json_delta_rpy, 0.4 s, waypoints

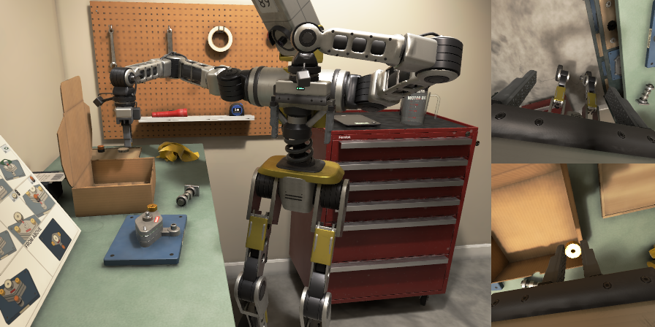R 245 -507 145, -1 0 -100, -84 -54 1, 23. L 402 103 267, 0 0 -100, 0 -100 0, 110. Base. Camera 1230 305 472, -88 -36 -31, -38 93 1

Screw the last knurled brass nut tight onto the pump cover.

{"right": {"position": {"x": 113.8, "y": 102.7, "z": -10.4}, "rotation": {"roll": 0.1, "pitch": -0.4, "yaw": 16.6}, "grip": 0.16}, "left": {"position": {"x": 0.0, "y": 0.0, "z": -0.1}}}
